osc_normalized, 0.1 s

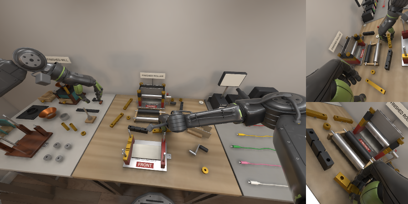R 452 -20 27, 0 -1 -100, 95 31 0, 13, tips 16 32 124, 21 61 126, 4 59 125, -13 56 122, -28 56 109. L 453 310 233, 0 0 -100, -64 76 0, 29, tips 15 -25 125, 21 -69 126, 5 -69 125, -12 -70 121, -27 -71 110. Base. Camera 107 8 548, 74 6 -67, 8 -100 0

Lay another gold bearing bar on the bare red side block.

[0.002, 0.002, 0.083, -0.008, -0.006, 0.079, 0.99, 0.000, 0.000, 0.000, 0.000, 0.000, 0.000, 0.000, 0.000, 0.000, 0.000, 0.000, 0.000, 0.000, 0.000, 0.000, 0.000, 0.000, 0.000, 0.000, 0.000, 0.000, 0.39, 0.000, 0.000, 0.000, 0.000, 0.000, 0.000, 0.000, 0.000, 0.000, 0.000, 0.000, 0.000, 0.000, 0.000, 0.000, 0.000, 0.000, 0.000]
